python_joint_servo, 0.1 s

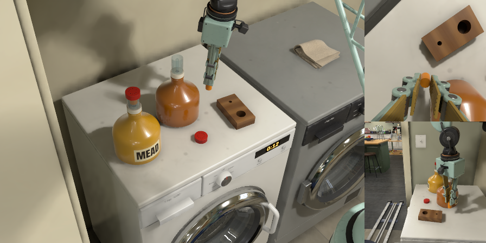R joints 6 38 110 8 28 -54, 776 -54 105, 8 5 -100, -66 75 -1, 20. Torso joints 154. Camera -151 669 1020, 60 -40 -69, -55 -83 0
arm.servo_j([0.101, 0.662, 1.921, 0.131, 0.488, -0.939])
arm.gripper.move(0.020)
torso.move(0.154)

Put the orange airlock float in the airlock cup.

arm.servo_j([0.092, 0.599, 1.905, 0.115, 0.570, -0.823])
arm.gripper.move(0.000)
